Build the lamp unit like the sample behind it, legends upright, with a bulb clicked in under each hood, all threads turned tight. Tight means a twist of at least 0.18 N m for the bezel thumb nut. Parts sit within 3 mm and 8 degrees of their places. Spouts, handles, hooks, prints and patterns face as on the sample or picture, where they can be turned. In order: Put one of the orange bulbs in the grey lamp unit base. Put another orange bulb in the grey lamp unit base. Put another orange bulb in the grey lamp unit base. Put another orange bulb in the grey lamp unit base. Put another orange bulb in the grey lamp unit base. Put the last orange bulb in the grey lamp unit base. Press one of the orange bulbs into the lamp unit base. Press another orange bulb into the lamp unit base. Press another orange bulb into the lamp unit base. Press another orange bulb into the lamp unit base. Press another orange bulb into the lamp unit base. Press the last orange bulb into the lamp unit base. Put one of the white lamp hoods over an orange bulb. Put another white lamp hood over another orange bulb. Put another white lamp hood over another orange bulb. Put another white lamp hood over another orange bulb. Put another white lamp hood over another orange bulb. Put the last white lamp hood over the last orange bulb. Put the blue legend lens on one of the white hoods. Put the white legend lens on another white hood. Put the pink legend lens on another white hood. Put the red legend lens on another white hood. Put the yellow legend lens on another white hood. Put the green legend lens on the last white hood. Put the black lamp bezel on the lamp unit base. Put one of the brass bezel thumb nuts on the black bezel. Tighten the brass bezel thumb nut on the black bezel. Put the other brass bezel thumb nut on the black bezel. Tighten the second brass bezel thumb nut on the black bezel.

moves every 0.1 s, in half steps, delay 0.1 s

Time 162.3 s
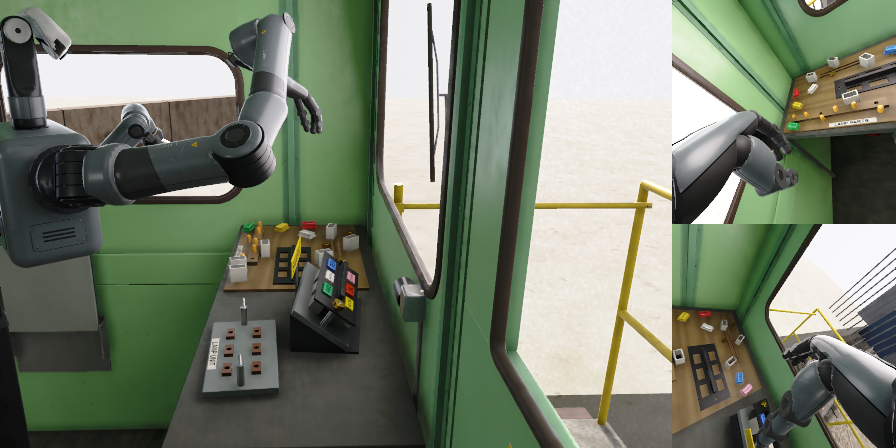C518 R477554580500600499580501560096t517487622i529606623m506607625r482607621e463550488 L387606669500600501420501440022t517473624i525434624m506434625r487460567e305617631

B512499414
B512499415
B512499417
B512499420
B511499425
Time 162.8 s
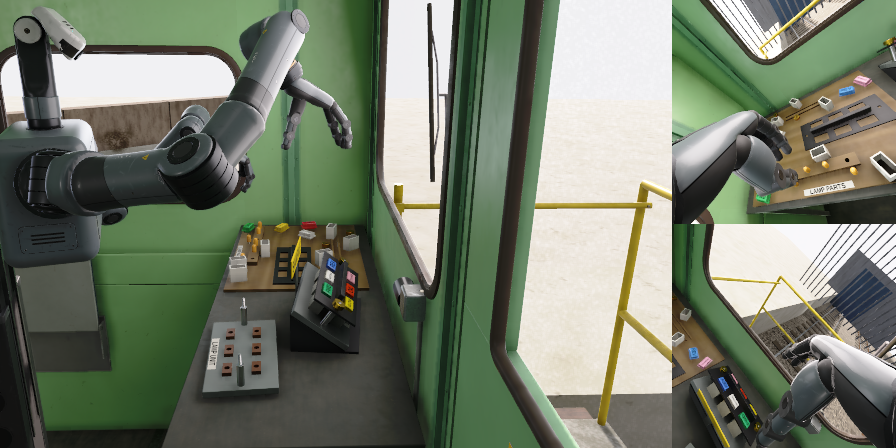C518 R493554535499600500595501530096t517487622i529606623m506607625r482607621e448550451 L438606649500600500405501470022t517473624i525434624m506434625r487460567e351617640

B510500430
B509500436
B508500442
L498500502 B507500449
R498500502 B506500457
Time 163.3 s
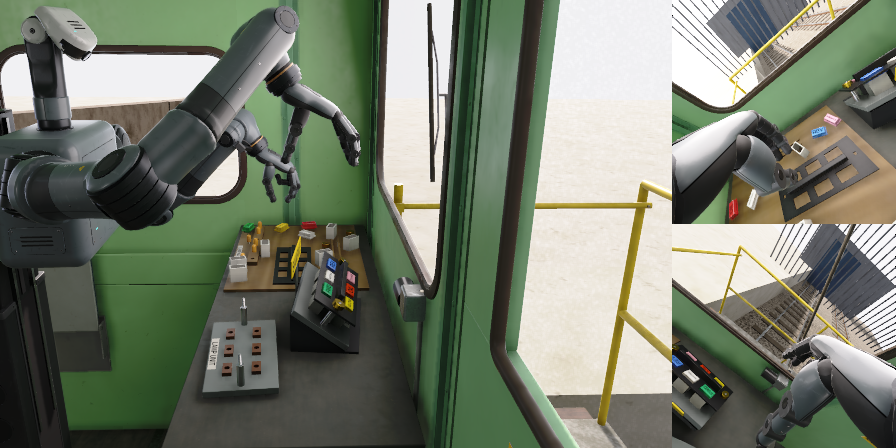C518 R495554504499600500600501508096t517487622i529606623m506607625r482607621e434550434 L466606627501600500400501492022t517473624i525434624m506434625r487460567e376617638

L498500502 B505500465
B504500474
R501498504 L496500503 B503500483
R501498504 L496500503 B502500492
hold
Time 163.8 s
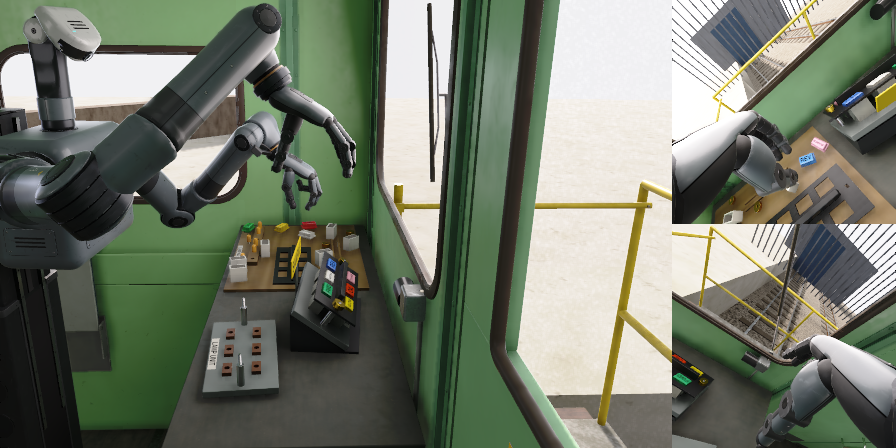C518 R493554487499600500600501496096t517487622i529606623m506607625r482607621e424550425 L479606612501600501400501504022t517473624i525434624m506434625r487460567e391617635

hold
hold
hold
hold
hold
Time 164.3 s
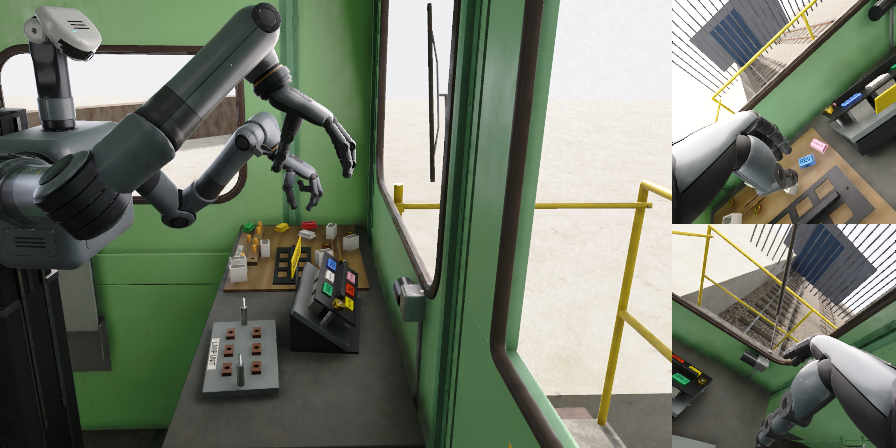C518 R493554487499600500600501496096t517487622i529606623m506607625r482607621e424549424 L480606612501600500400501505022t517473624i525434624m506434625r487460567e391618635

L498504502
L489514506498506502500
L474534514496514503500e465524481
L456554527494520503500e442540467
L438572540494522503500e420544456
L419584552494524503500e402542447
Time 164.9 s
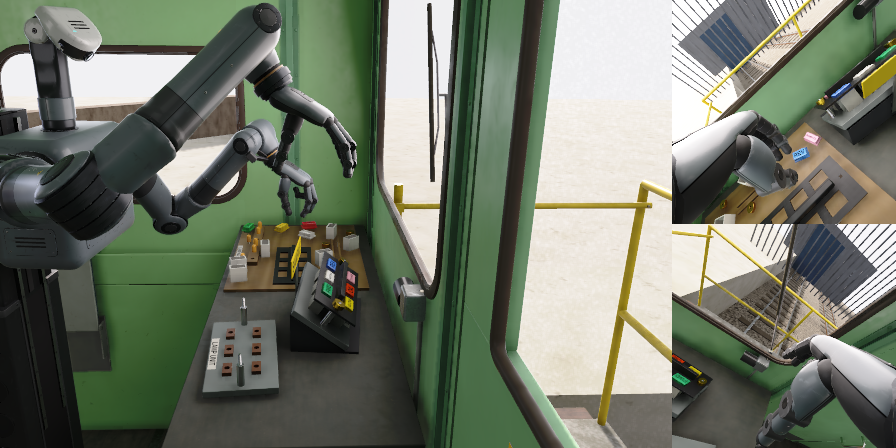C518 R493554487499600500600501496096t517487622i529606623m506607625r482607621e424550425 L473615617499600497401499515022t517473624i525434624m506434625r487460567e379625629

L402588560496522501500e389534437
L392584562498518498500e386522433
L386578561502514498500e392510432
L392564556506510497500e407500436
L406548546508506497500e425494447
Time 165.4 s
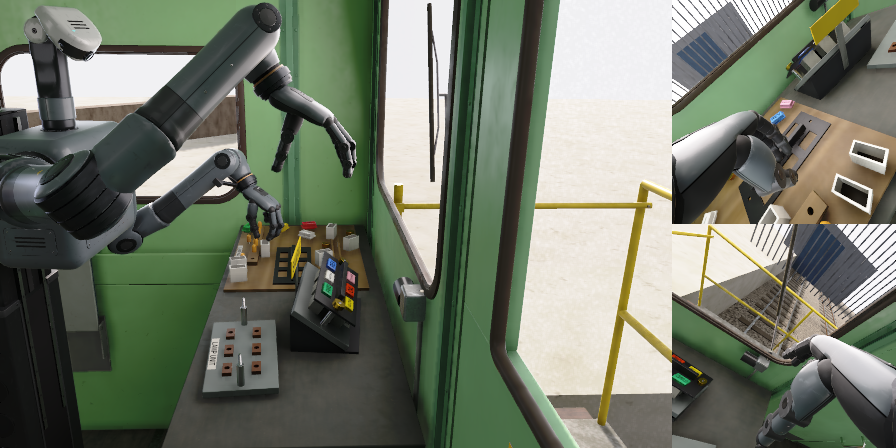C518 R493554487499600500600501496096t517487622i529606623m506607625r482607621e424549425 L445637633499600496405500531022t517473624i525434624m506434625r487460567e350630611

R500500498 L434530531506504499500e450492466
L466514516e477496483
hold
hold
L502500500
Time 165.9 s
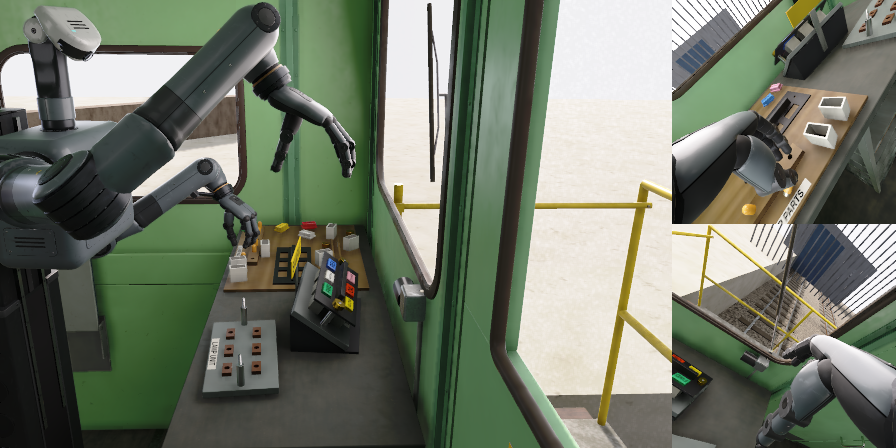C518 R493553487499600500600501496096t517487622i529606623m506607625r482607621e424549424 L434642638500600499406500534022t517473624i525434625m506434625r487460567e343629606

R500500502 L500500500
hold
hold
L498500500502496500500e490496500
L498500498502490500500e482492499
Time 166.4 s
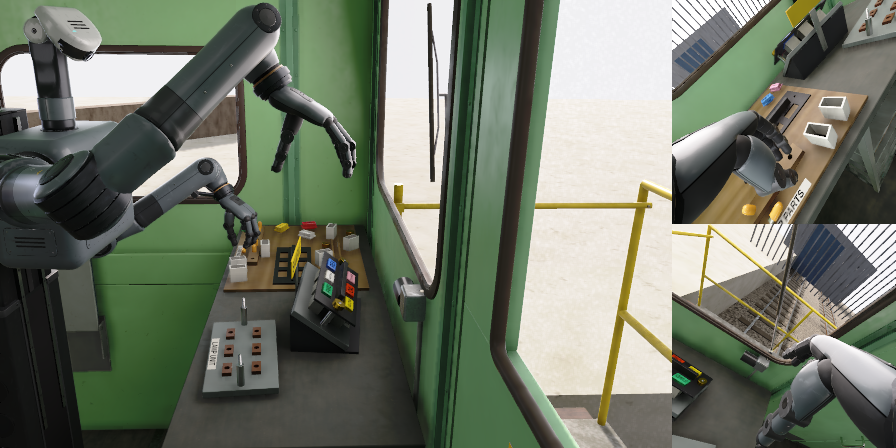C518 R493554487499600500600501496096t517487622i529606623m506607625r482607621e424549424 L434642638500600500406500534022t517473624i525434624m506434625r487460567e343629606

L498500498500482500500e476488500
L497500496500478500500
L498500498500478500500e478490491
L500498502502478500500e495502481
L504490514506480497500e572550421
